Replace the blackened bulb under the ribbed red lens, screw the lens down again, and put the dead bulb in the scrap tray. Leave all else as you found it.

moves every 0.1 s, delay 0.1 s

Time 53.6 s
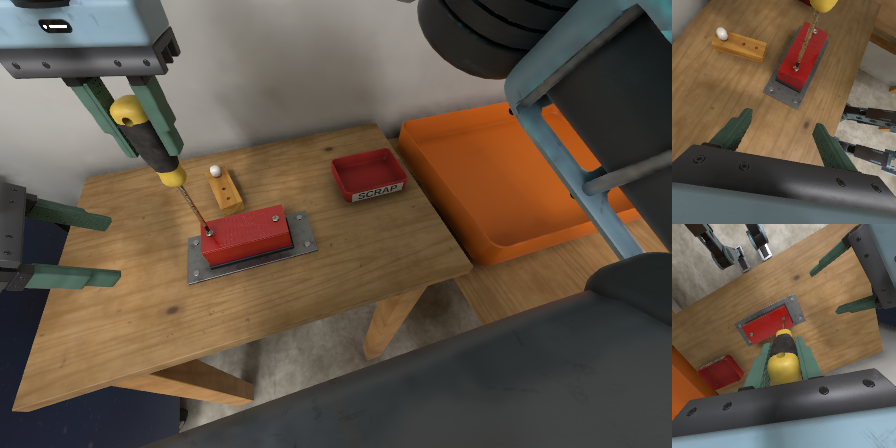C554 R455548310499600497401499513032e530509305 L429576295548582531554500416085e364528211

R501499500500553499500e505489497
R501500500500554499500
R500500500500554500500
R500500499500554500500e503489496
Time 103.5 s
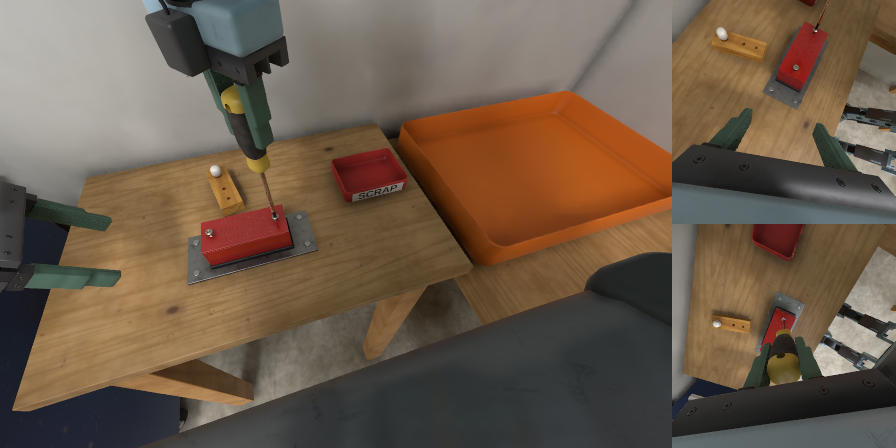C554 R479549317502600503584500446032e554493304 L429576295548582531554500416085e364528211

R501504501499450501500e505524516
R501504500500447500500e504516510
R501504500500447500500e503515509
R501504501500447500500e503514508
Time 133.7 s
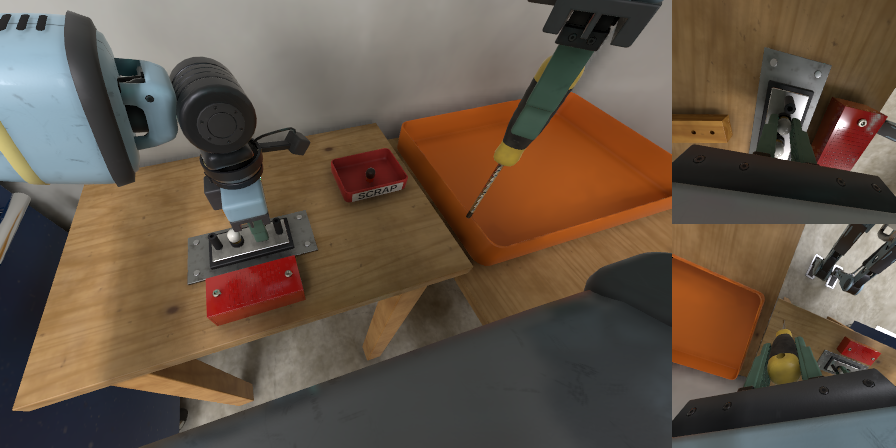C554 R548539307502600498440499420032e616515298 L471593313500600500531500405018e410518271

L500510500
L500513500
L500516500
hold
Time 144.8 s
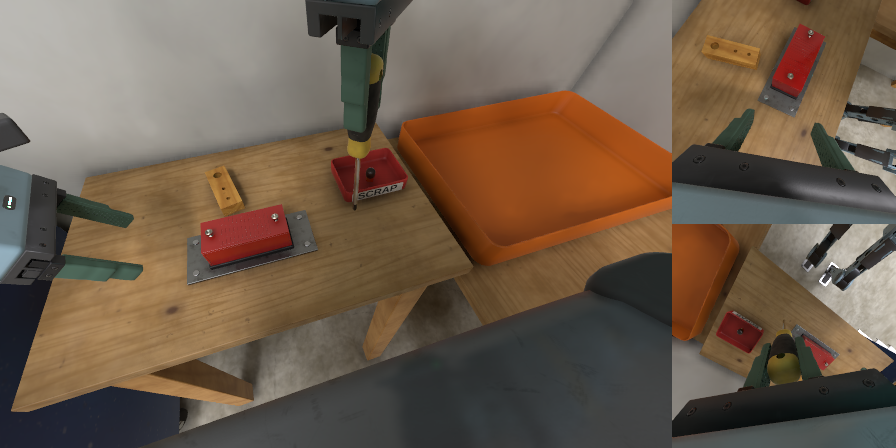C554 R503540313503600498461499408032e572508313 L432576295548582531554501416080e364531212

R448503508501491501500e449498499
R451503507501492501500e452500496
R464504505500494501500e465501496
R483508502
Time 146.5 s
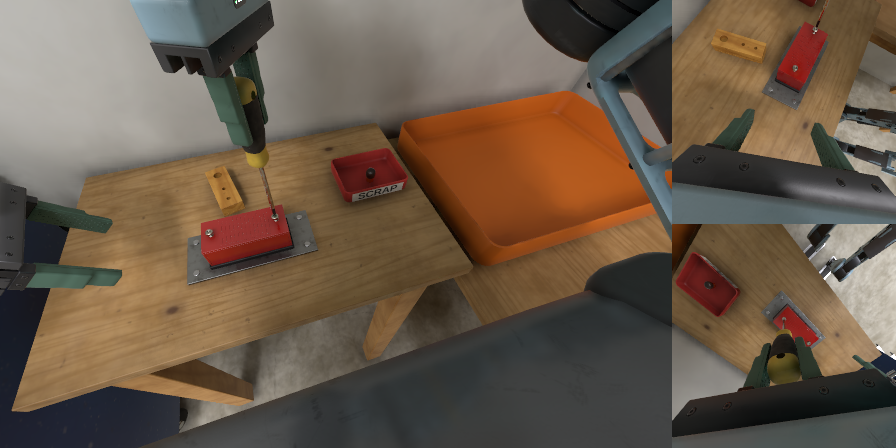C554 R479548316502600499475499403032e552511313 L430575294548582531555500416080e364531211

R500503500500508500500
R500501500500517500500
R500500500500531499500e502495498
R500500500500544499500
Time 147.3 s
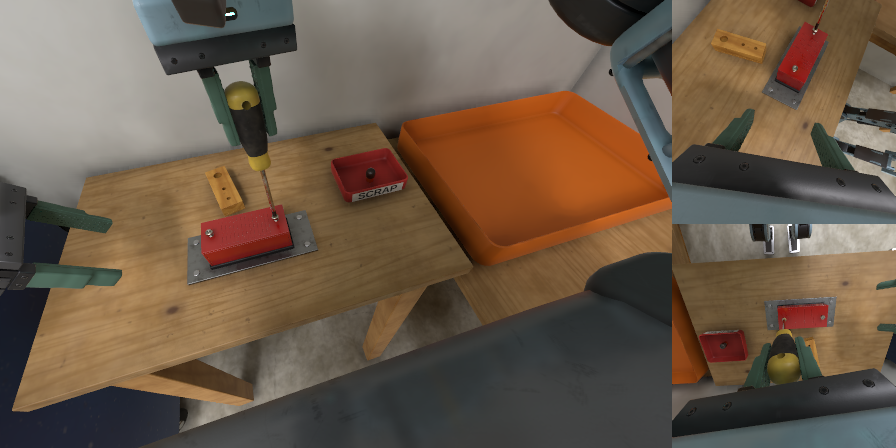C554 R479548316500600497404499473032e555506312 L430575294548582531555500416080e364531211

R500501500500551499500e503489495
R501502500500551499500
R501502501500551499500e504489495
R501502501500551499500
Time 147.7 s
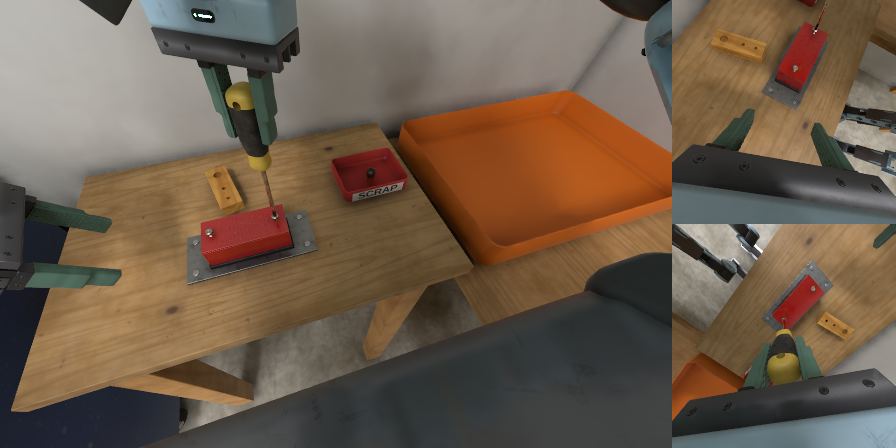C554 R479548317497600498412499547032e557502310 L430575294548582531555500416080e364531211

R500503500500551498500e501487493
R500503500500551498500
R501504500500552498500e500486491
R501505500500552499500e499485490
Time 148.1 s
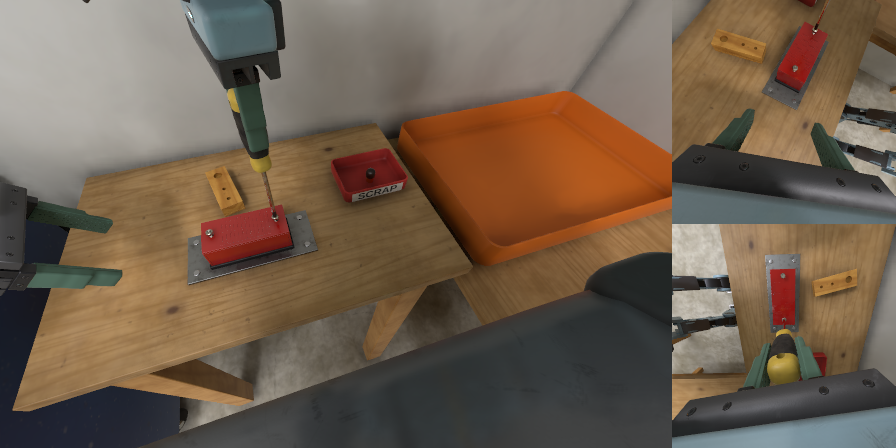C554 R479548317496600500470499596032e557496307 L430576294548582531555500416080e364531211

R501505500500551498500e497486490
R500505500500550498500e496490492
R500505500500551498500e496497497
R501505500500551498500e497503502
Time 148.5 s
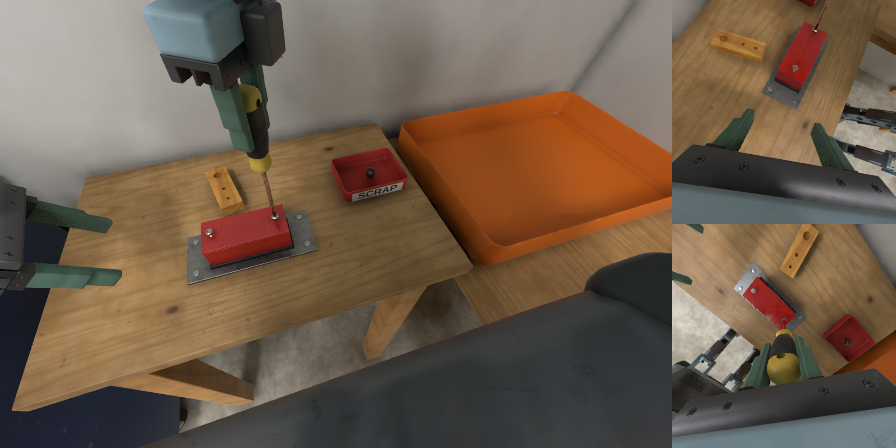C554 R479548317497600502545499589032e556491303 L430575294548582531555500416080e364531211

R501505501500551499500e497507505
R501505501500551499500e497506504
R501505501499551498500e496512507
R500505501500551498500e496510506
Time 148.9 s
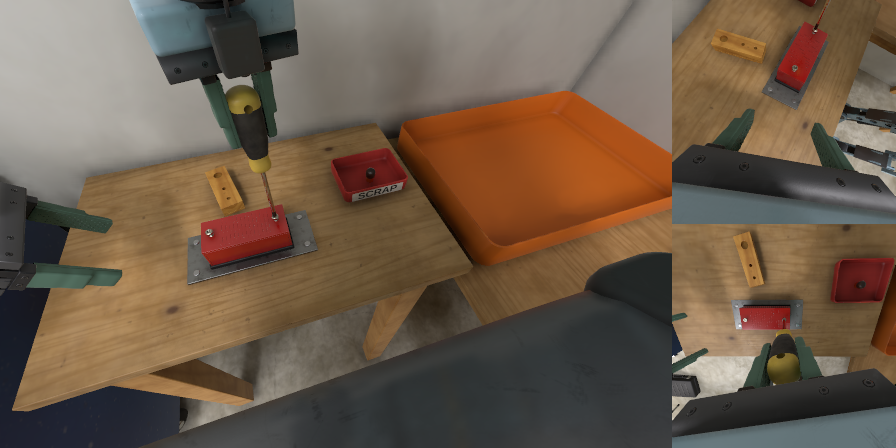C554 R479548317499600503595500532032e556494305 L430575294548582531555500416080e364531211

R500505501500551499500e496507504
R501505501500551499500e497503501
R501505501500552499500e496500499
R500505501500551499500e496501500
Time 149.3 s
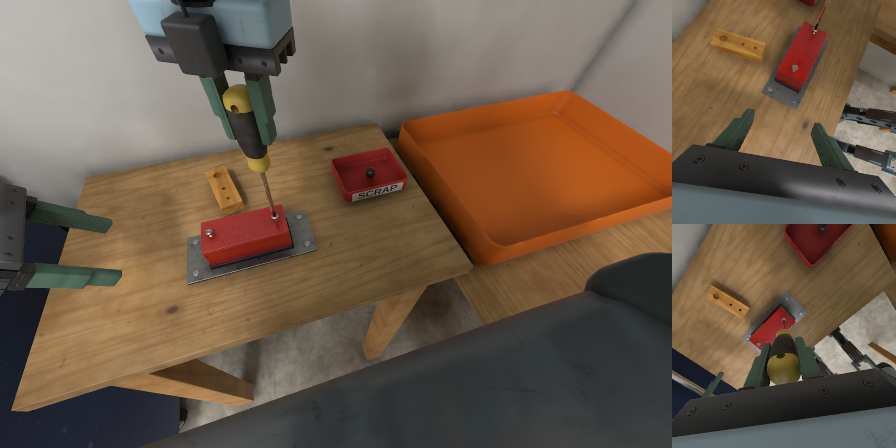C554 R479548317501600502590500457032e555495306 L430575294548582531555500416080e364531211

R500505501500551498500
R500505501500548498500
R500505500500530499500
R501505500501510499500
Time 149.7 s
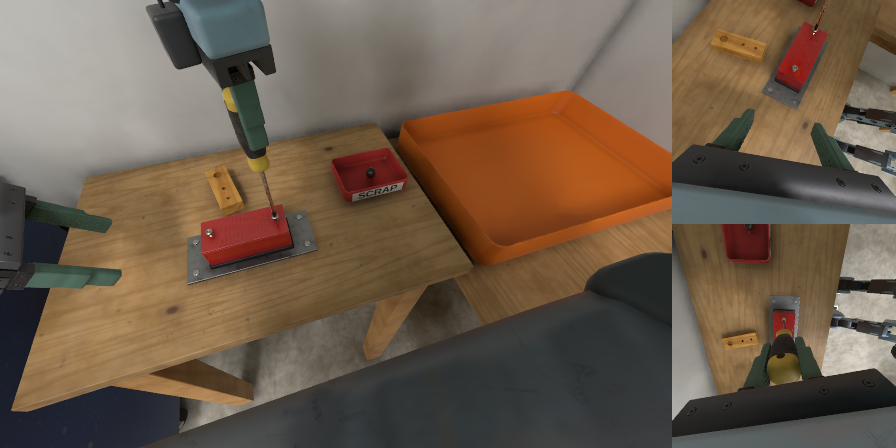C554 R479548317502600501546500411032e553494304 L430575294548582531555500416080e364531211

hold
hold
hold
R500500501500499499500
R500495501500495499500
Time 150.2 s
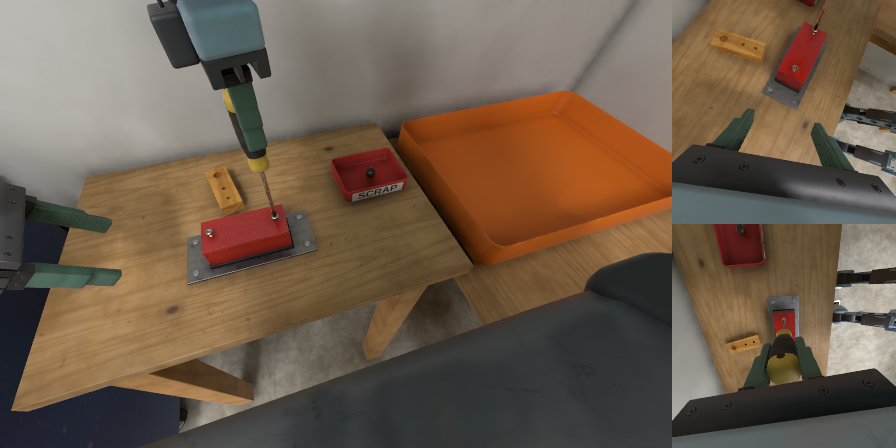C554 R479548317502600501545500411032e553493304 L430575294548582531555500416080e364531211

R500494500500477499500
R500496499500457500500e502506505
R500499500500448501500e504509507
R501499500500447501500
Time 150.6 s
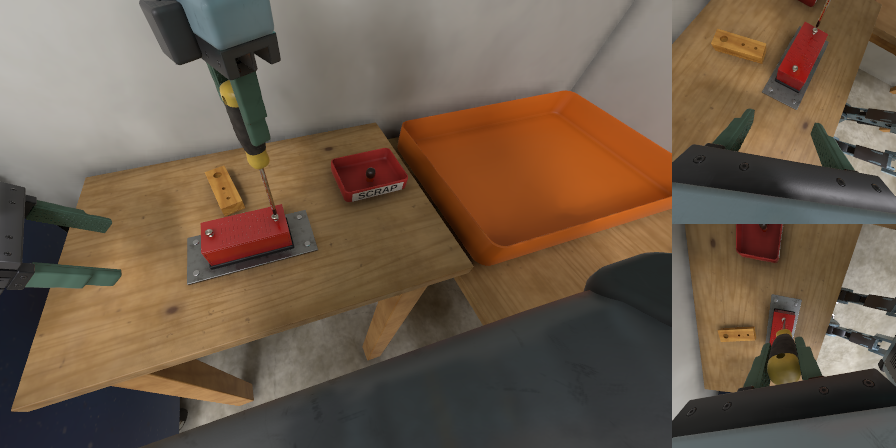C554 R479547317503600502578499438032e554496306 L430575294548582531555500416080e364531211

R501500500500446500500e503513508
R500499500500446500500
R500500500500446500500e502512507
R500500500500446500500
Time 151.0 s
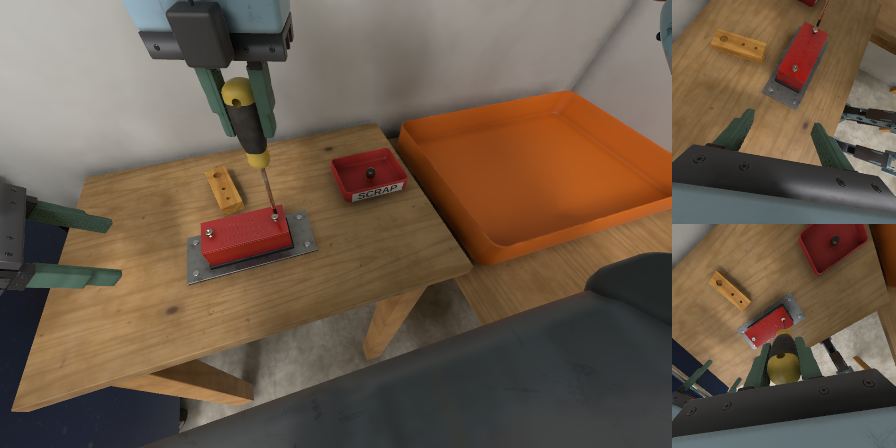C554 R479547317501600503599499515032e555502310 L430575294548582531555500416080e364531211

R501500500500447500500e502511506
R500500500500447501500
R500500500500446501500e501511505
R500500501500446500500
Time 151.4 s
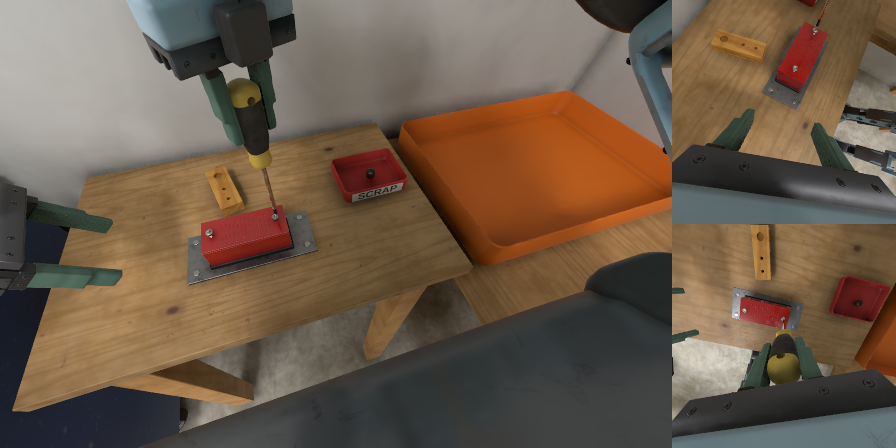C554 R479547316498600502558499582032e556507312 L430576294548582531555500416080e364531211

R500499501500446500500e499510504
R500499500500446500500
R500500500501446500500
R500501500501446501500e498509503
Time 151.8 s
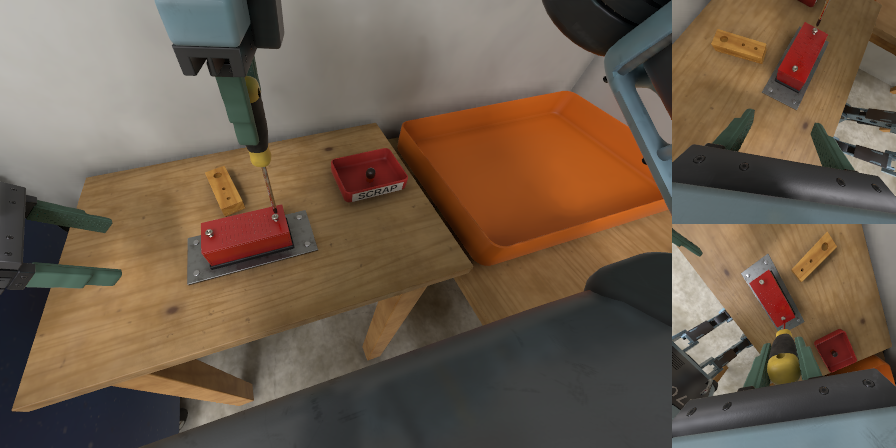C554 R479547317498600500480499598032e555512314 L430575294548582531555500416080e364531211

R500500500500446501500
R500499500500446500500
R500499500501446500500e494508502
R500500500501446500500e496505501
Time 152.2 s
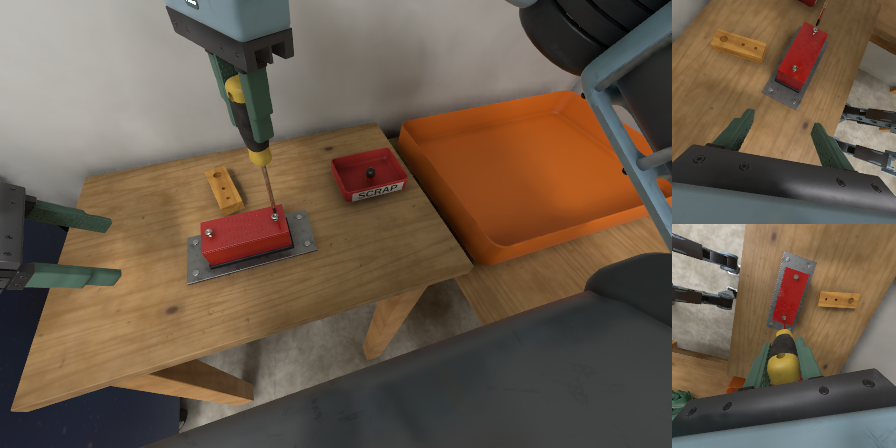C554 R479547317498600498415500553032e553516315 L430575294548582531555500416080e364531211

R500500500500446500500e499495498
R499500500500446501500
R499499500500446501500e499495498
R500502499500451500500e499494498
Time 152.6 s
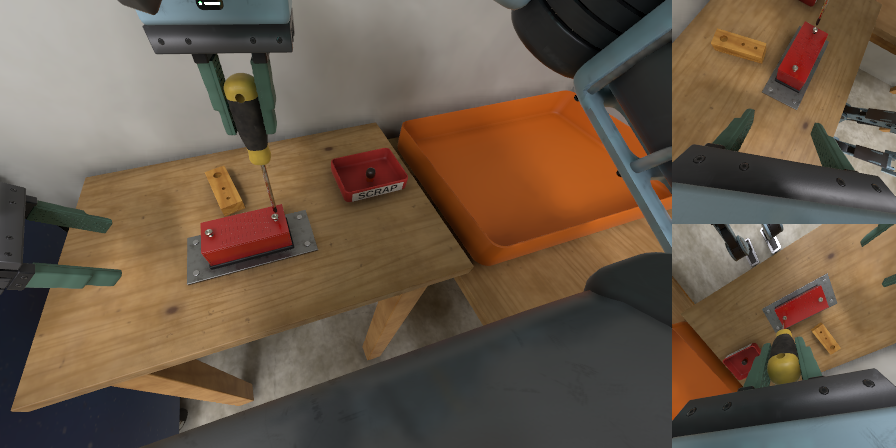C554 R479547317500600497403499474032e552515315 L430575294548582531555500416080e364531211

R500504500500477500500
R500508500500506500500
R500506501500530500500
R501503501500545500500
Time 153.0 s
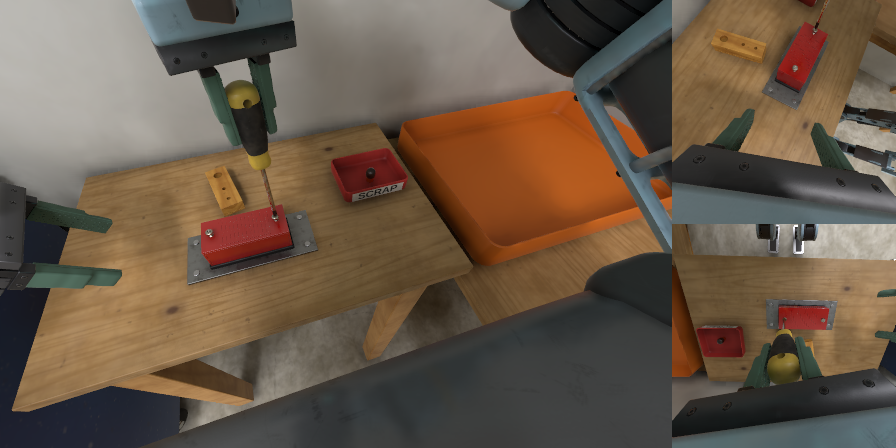C554 R479549317500600497410499456032e553514315 L430575294548582531555500416080e364531211

R501502500500551499500
R500502500500552499500
R500502501500552499500e505490497
R500502501500553499500
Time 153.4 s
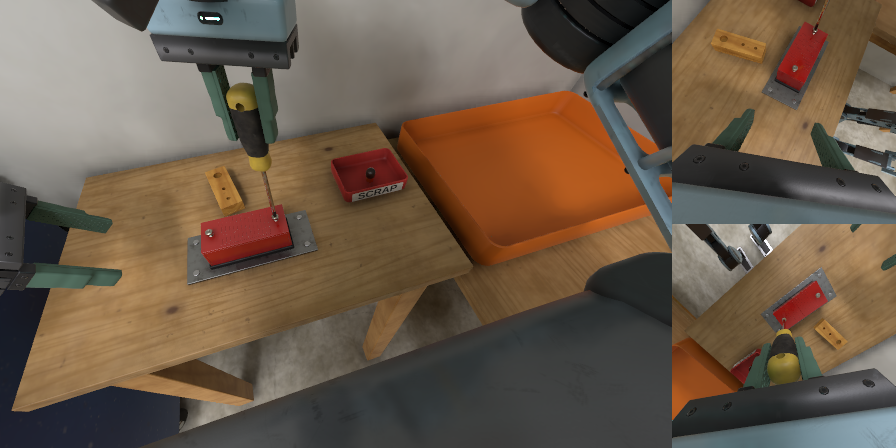C554 R479549317498600497404499529032e555512314 L430575294548582531555500416080e364531211

R501502501500553499500
R501502500500553499500e503491497
R500502500500552499500
R500502500500552498500e501486494
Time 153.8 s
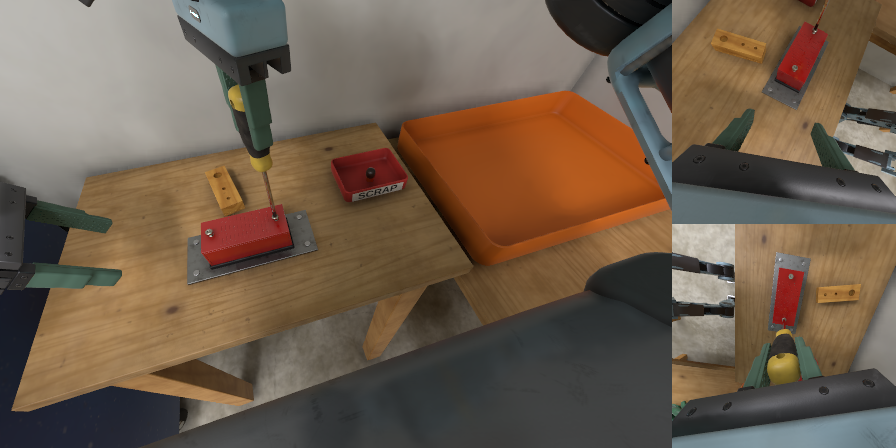C554 R479549316496600499453499588032e557508313 L430575294548582531555500416080e364531211

R500502500500552498500
R500503500500552499500
R501503500500552499500e499488494
R501503500500552499500
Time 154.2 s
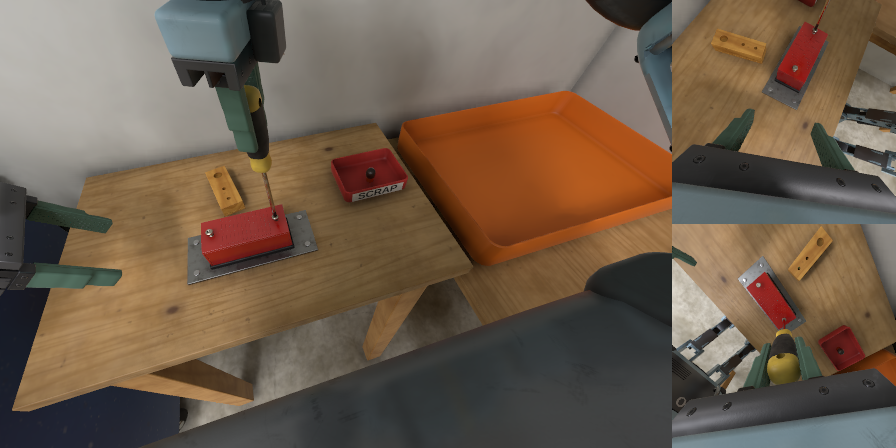C554 R479549317497600501529500596032e557503310 L430575294548582531555500416080e364531211

R500503500500552498500
R500503500500552498500e495487492
R500503500500552498500
R500503500500552499500e495486491
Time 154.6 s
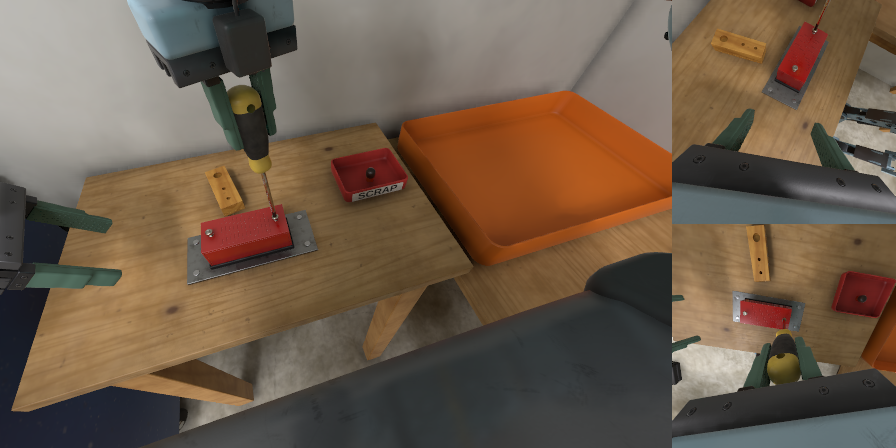C554 R479549317499600503588500547032e556497307 L430575294548582531555500416080e364531211

R500503500500552499500
R500503500499552499500
R500503501499552499500e496500499
R500503501499552499500e496504502
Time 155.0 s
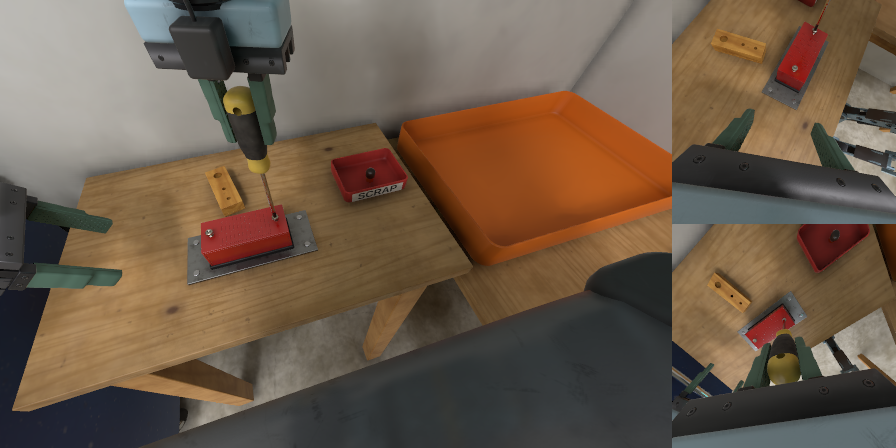C554 R479549317501600503596500471032e554494305 L430576294548582531555500416080e364531211

R500503500500552499500e497506503
R500503500500548499500
R500503500500530499500
R500503500500511499500
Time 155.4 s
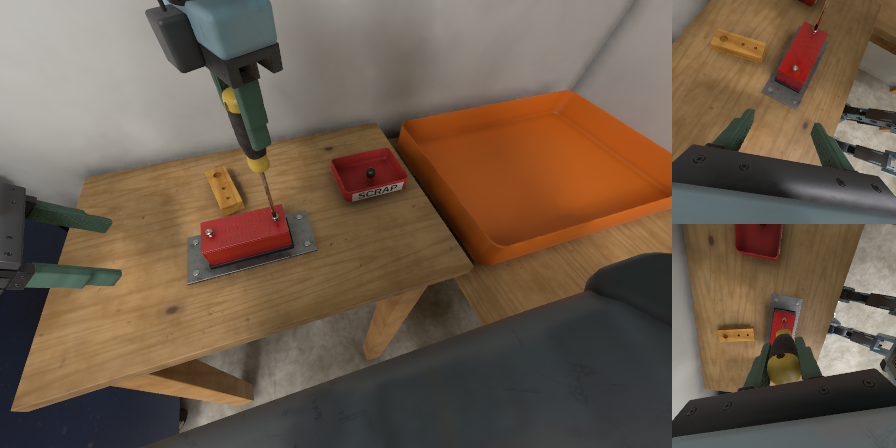C554 R479548317502600501553500415032e554494305 L430575294548582531555500416080e364531211

hold
hold
R500499500
R500495500500496500500
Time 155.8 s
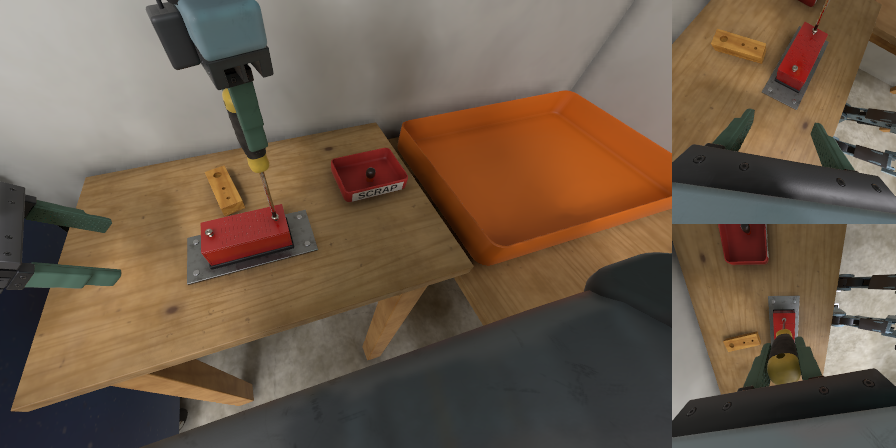C554 R479548317503600501549499413032e553494304 L430575294548582531555500416080e364531211

R500494500500477500500
R501496500500457500500e502508506
R501499500500448500500e503510507
R500500500500446501500
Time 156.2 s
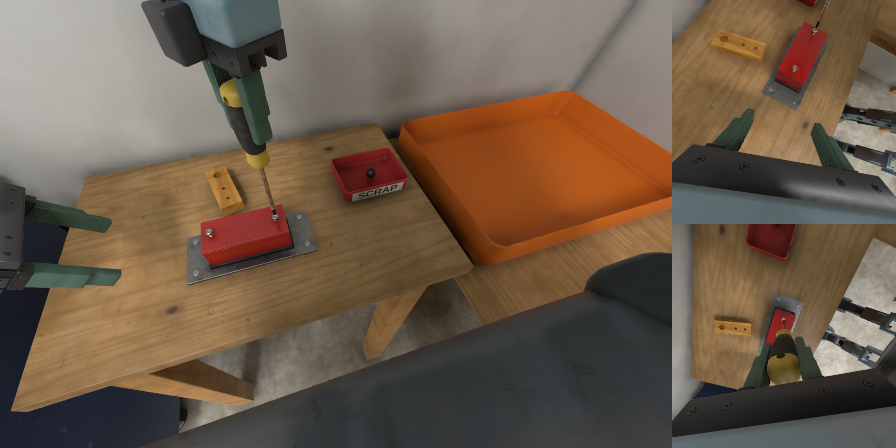C554 R479547317502600502587499450032e554497306 L430575294548582531555500416080e364531211

R500500500500446501500e503512508
R501499500500446500500
R501499500500446500500e502510506
R500501500500446500500
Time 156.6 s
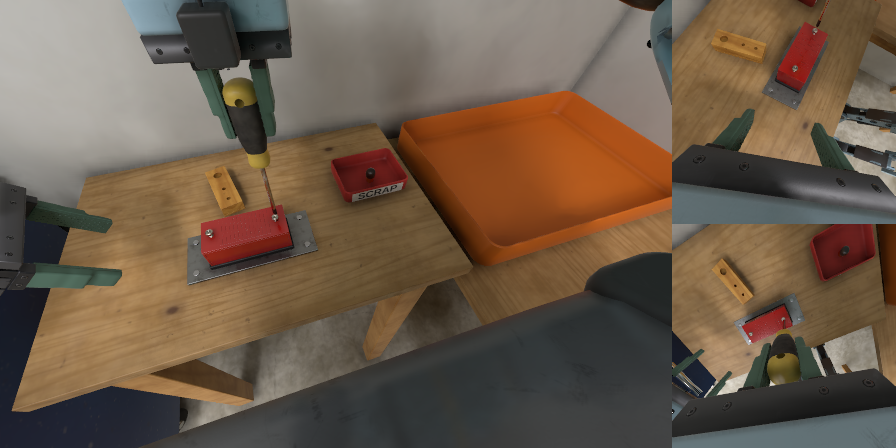C554 R479547317500600502596499530032e555502310 L430576294548582531555500416080e364531211

R500500500501446501500
R500500500500446501500e502511505
R501499500500447500500
R500499500500446500500
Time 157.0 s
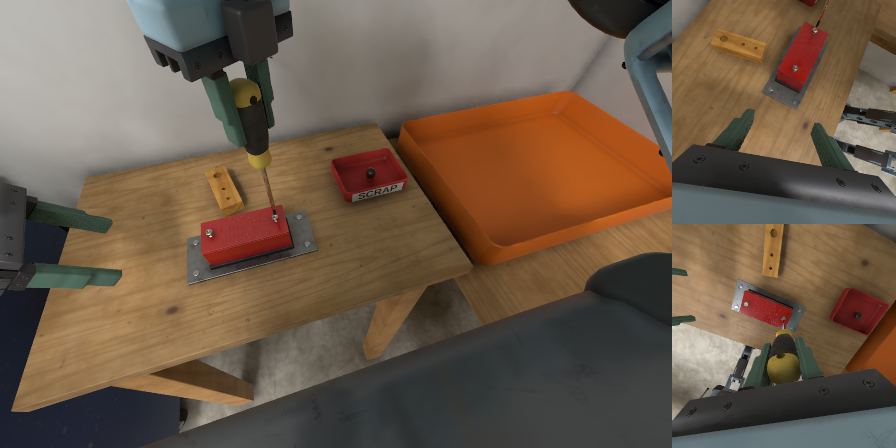C554 R479547316498600502545500590032e556507312 L430575294548582531555500416080e364531211

R500500501501446500500e499510504
R500501501501446500500
R500499500500446501500e499508503
R500500500500446500500
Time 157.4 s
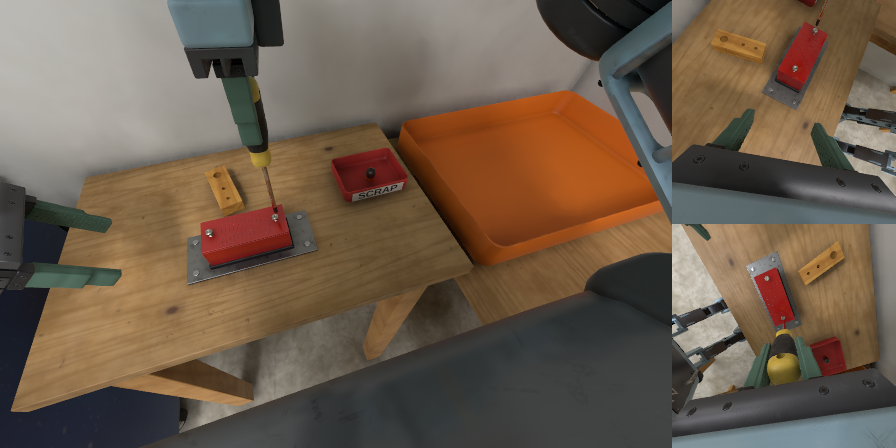C554 R479547317497600500465500594032e555512314 L430575294548582531555500416080e364531211

R500499500501446500500
R500500500500446500500e496508502
R500500500500447500500
R499500500500446501500e496505501
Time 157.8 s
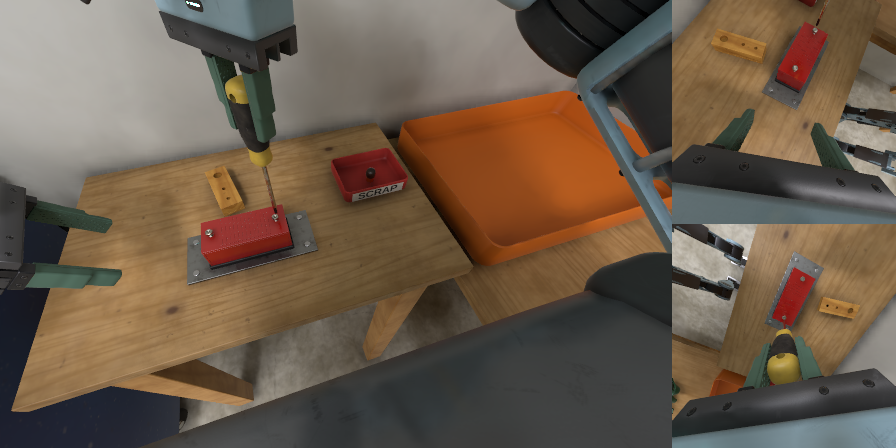C554 R479547317499600498408500539032e553516315 L430575294548582531555500416080e364531211

R499500500500446501500e499498499
R500500500501446501500e498493498
R500500499501445500500e499492497
R500500499500451500500
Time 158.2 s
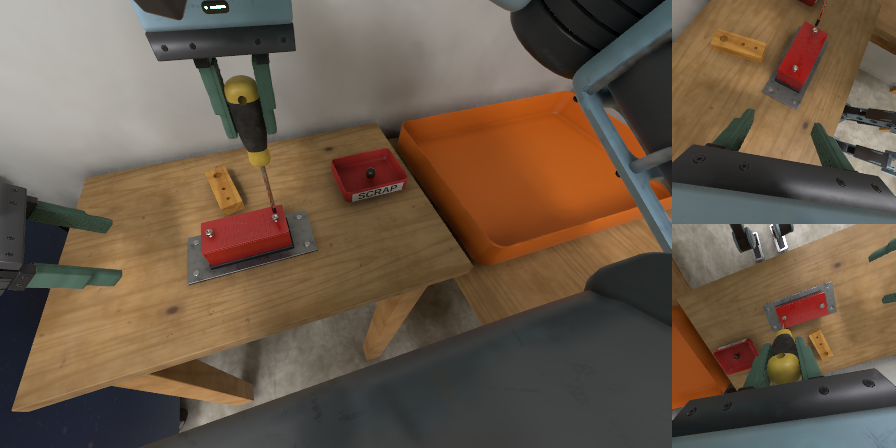C554 R479547317501600498409500459032e552514314 L430575294548582531555500416080e364531211

R500504500500477500500
R500508501500506500500
R500506501500530500500
R501503501500545500500
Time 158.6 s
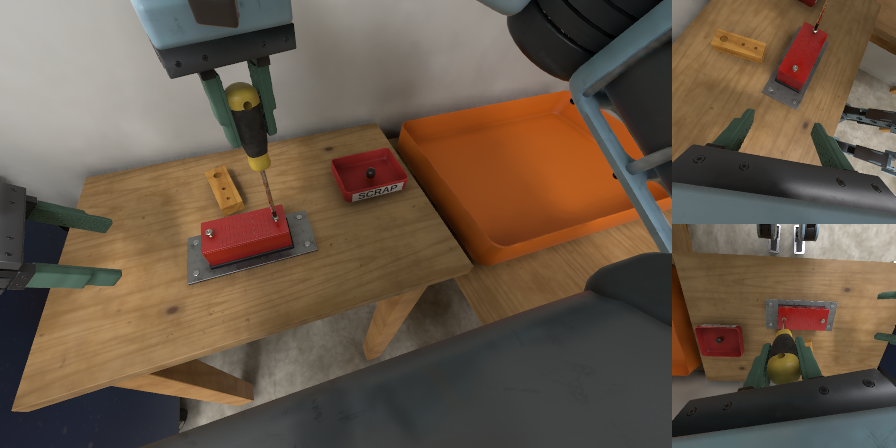C554 R479549317500600497409499459032e553515315 L430575294548582531555500416080e364531211

R501502500500551499500
R500502500500553499500e505492498
R500502500500553499500
R500502501500553499500e504490497
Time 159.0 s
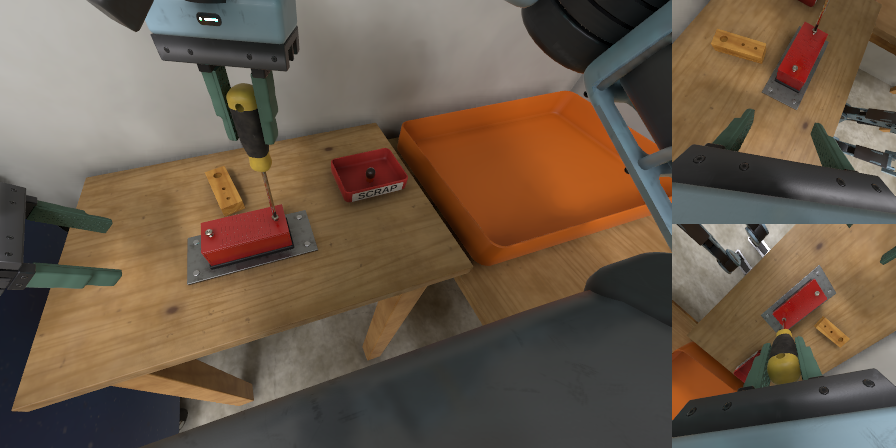C554 R479549317498600497406499534032e555513314 L430575294548582531555500416080e364531211

R500502501500553499500
R501502500500553499500
R501502500500553499500e504489496
R500502500500553499500
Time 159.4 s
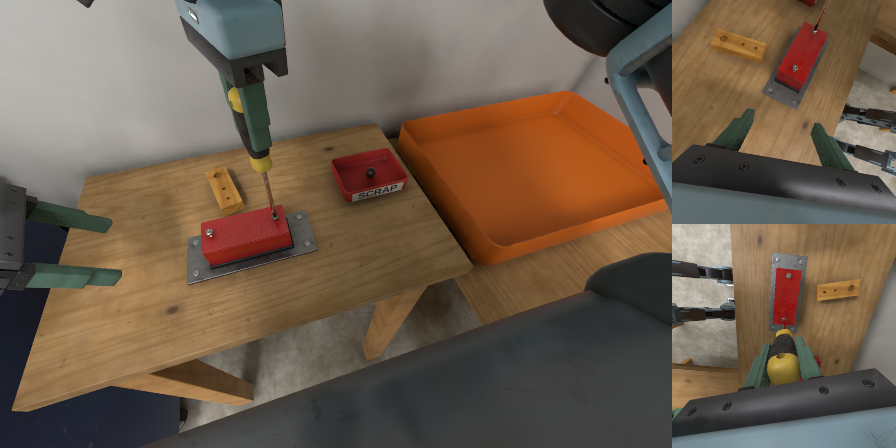C554 R479549316496600499458499591032e557508313 L430575294548582531555500416080e364531211

R500502500500553498500e500487494
R500503500500553498500
R500503500500553499500e500487494
R500503500500553499500
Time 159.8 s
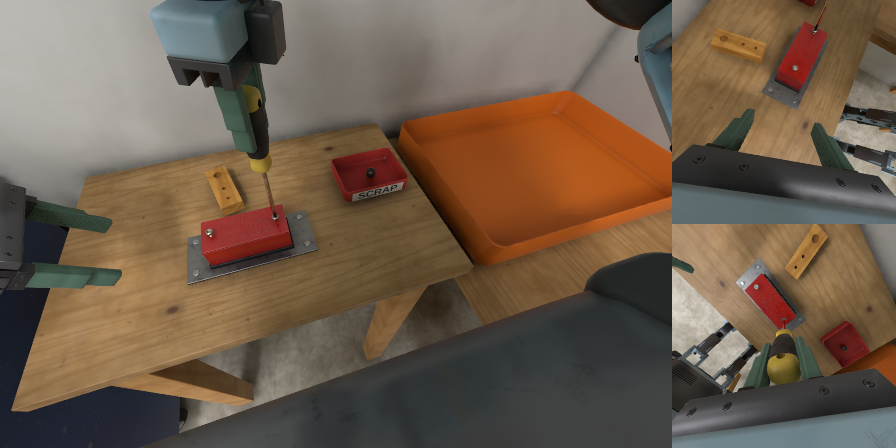C554 R479549317497600501535500593032e557503311 L430575294548582531555500416080e364531211

R500503500500553499500e498487493
R500503500500553499500
R500503500500552499500e496487492
R500503500500553499500
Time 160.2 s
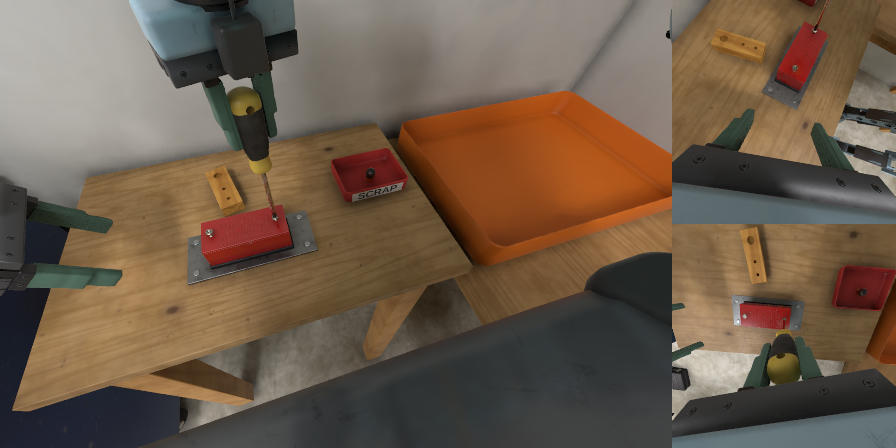C554 R479549317499600503591500541032e556498308 L430576294548582531555500416080e364531211

R500503500499553499500e495487491
R500504500499553499500
R500504500500553499500
R500504500500553499500e495497497
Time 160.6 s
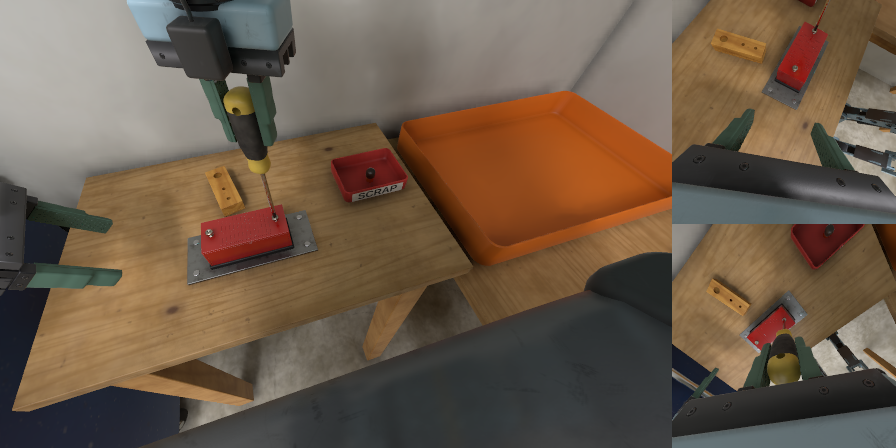C554 R479549317501600503589500454032e554492304 L430576294548582531555500416080e364531211

R500504501499553499500e495497497
R500504501499549499500e495493494
R500504500500530499500
R500504500500511499500
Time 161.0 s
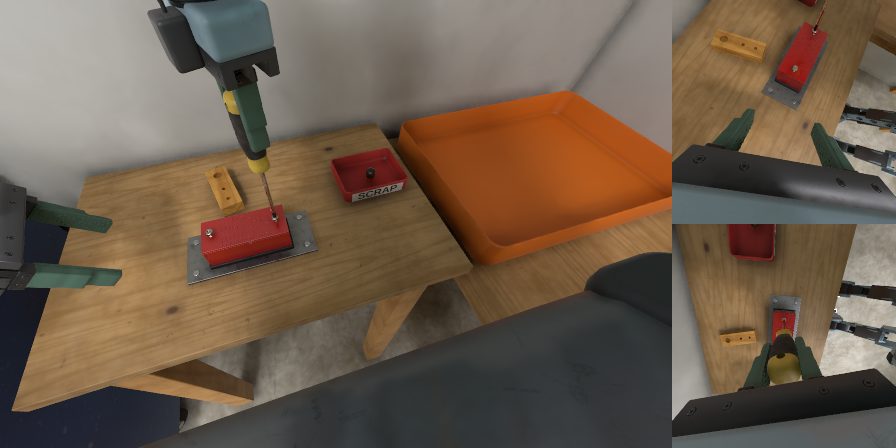C554 R479549317502600501552500414032e553490302 L430575294548582531555500416080e364531211

R500504500
hold
R500503500
R500499500
R500495500500496500500e500505504
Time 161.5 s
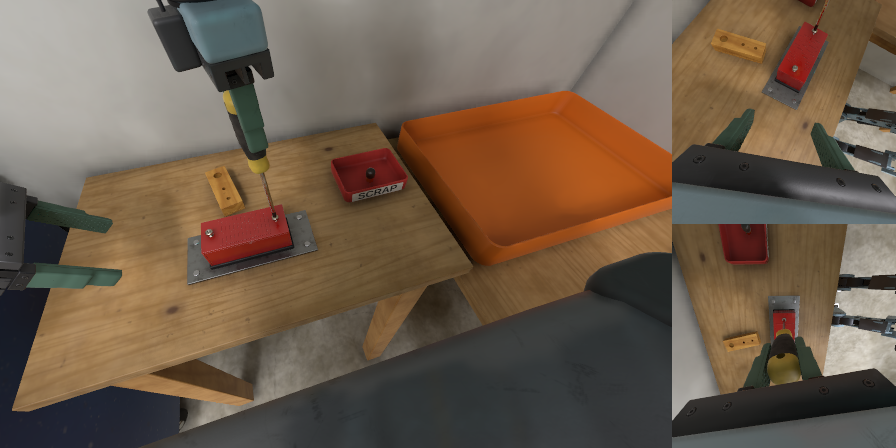C554 R479549317502600501550499413032e553490302 L430576294548582531555500416080e364531211

R500494500500477500500e502513510
R501497500500457500500e503515511
R501499500500448500500
R500500500500447501500
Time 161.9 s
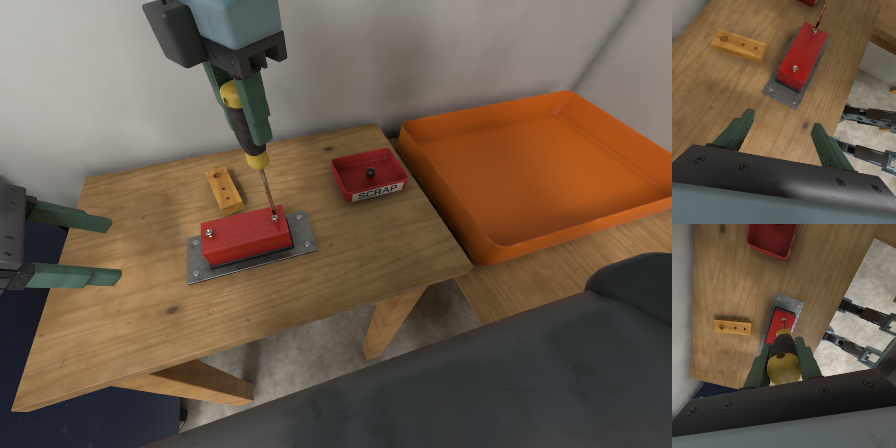C554 R479547317502600502587499451032e554496306 L430575294548582531555500416080e364531211

R500500500500446501500e504510507
R501499500500446500500
R500499500501447500500 L500500500
R500500500500446501500e502512507
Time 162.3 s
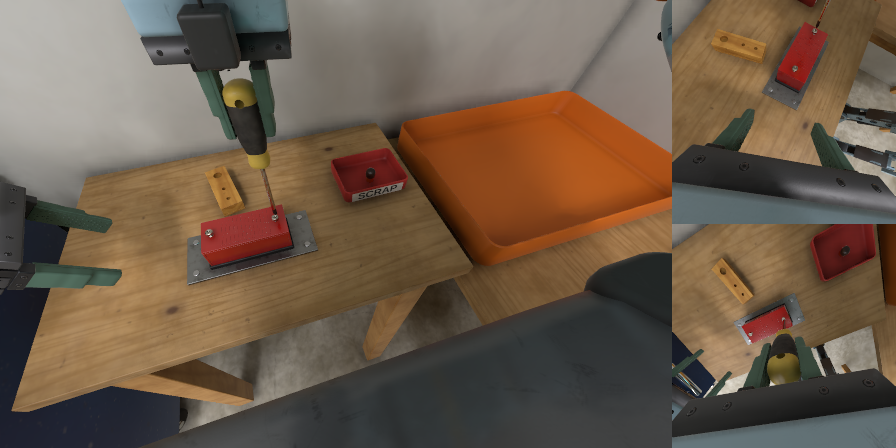C554 R479547317500600503596499529032e555501309 L430575294548582531555500416080e364531211

R501500500500447500500e503507504
R501500500500448500500e502506503
R500500500500448500500
R500499500500447501500e500510505
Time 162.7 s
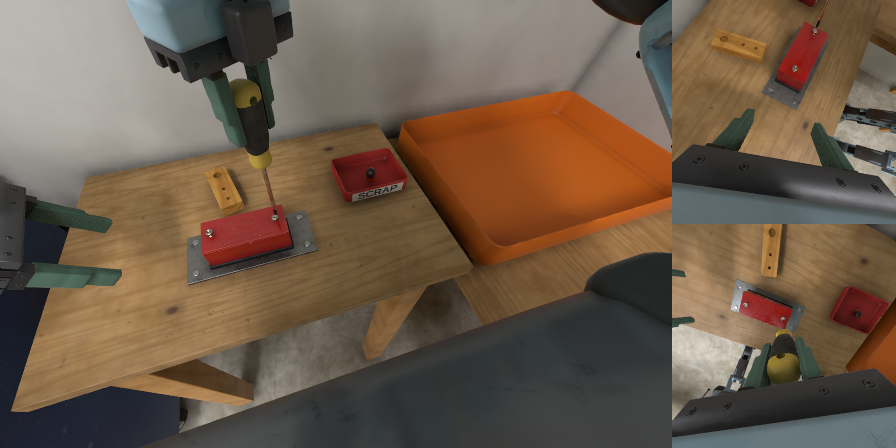C554 R479547317498600502546499589032e556505311 L430575294548582531555500416080e364531211

R500500500500446501500
R501500500501446500500
R500500501501446500500e497510504
R499499500500446500500
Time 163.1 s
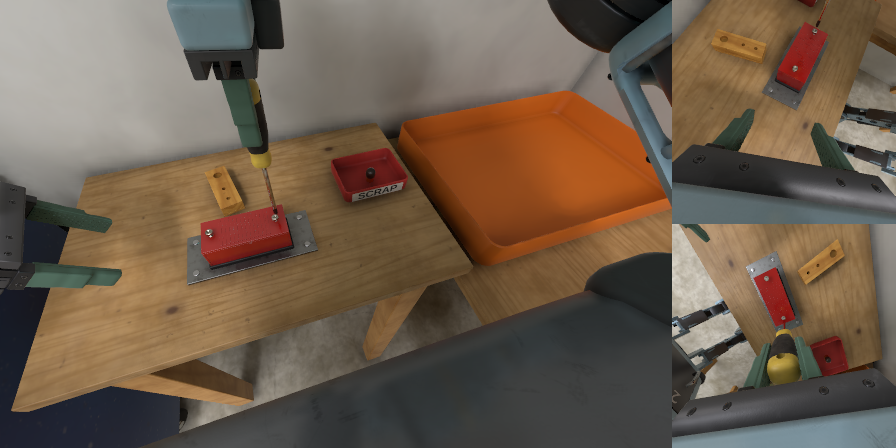C554 R479547317498600500467499594032e555510313 L430575294548582531555500416080e364531211

R500500500500446500500e497510503
R500501500500446500500
R500499500500446501500e496507502
R499499500500446501500
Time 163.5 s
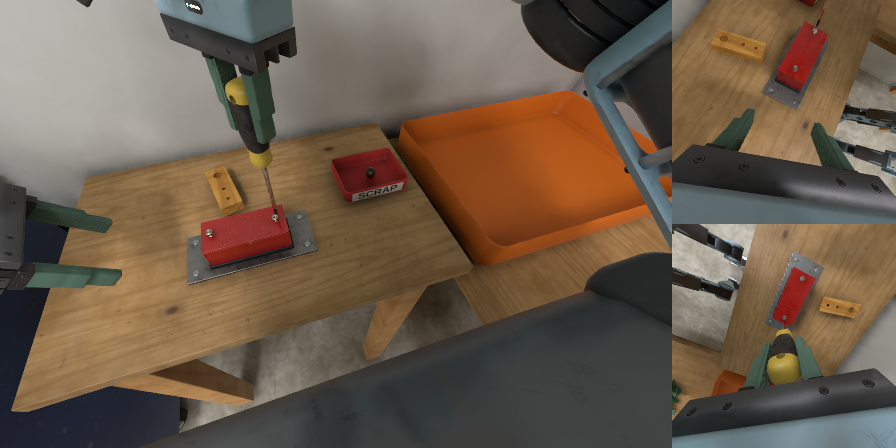C554 R479547317499600498408500540032e554514315 L430575294548582531555500416080e364531211

R500500500501447501500
R500501500501447500500
R500500500501446500500
R500500500500449500500
